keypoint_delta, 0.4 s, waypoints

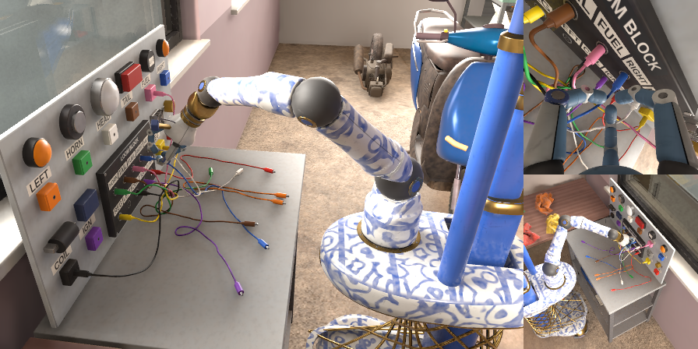R -275 588 1081, -64 77 9, -12 -22 97, 15, tips 0 -15 133, 13 8 133, -13 8 132. Base. Camera 742, 0 51 86, 100 -1 0

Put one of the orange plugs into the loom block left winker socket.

R539452502548529489517519485t500500500i500500499m500500500 B500500500
